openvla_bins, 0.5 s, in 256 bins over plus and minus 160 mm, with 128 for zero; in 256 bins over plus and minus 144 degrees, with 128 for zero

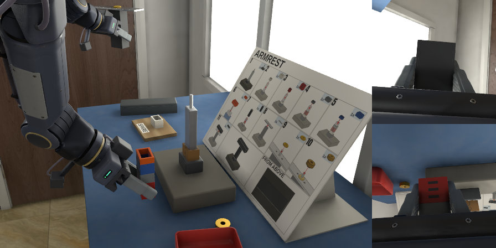R -78 121 687, 67 56 49, -31 -40 87, 40. L -218 -294 1169, 46 15 87, -85 -22 48, 49. Base. Camera 467, 0 -91 -42

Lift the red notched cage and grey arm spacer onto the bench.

127 159 143 128 128 128 2 128 128 128 128 128 128 90 128 128 128
